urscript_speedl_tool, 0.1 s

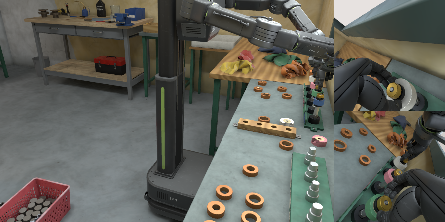R 661 422 1129, 0 100 0, 36 0 93, 31, tips 12 18 104, 20 61 105, 5 61 105, -8 34 55, -18 33 50. L 738 424 1312, -1 100 0, -72 -1 -70, 31, tips 12 -18 105, 20 -61 105, 5 -61 105, -8 -34 55, -18 -33 50. Base. Camera 563, 0 43 90, 100 0 0

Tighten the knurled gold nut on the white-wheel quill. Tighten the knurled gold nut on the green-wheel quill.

speedl(in_tool([0.004, 0.002, 0.002, -0.02, 0.02, 0.08]), a=5) # right
rq_move(184) # right
set_thumb([0.000, 0.000, 0.000]) # right
set_index([0.000, 0.000, 0.000]) # right
set_middle([0.000, 0.000, 0.000]) # right
set_ring([0.000, 0.000, 0.000]) # right
set_little([0.000, 0.000, 0.000]) # right
speedl(in_tool([0.007, -0.012, -0.001, 0.00, 0.00, 0.08]), a=5) # left
rq_move(189) # left
set_thumb([0.000, 0.000, 0.000]) # left
set_index([0.000, 0.015, 0.000]) # left
set_middle([0.000, 0.000, 0.000]) # left
set_ring([0.000, 0.000, 0.000]) # left
set_little([0.000, 0.000, 0.000]) # left
set_base([0.000, 0.000, 0.00])
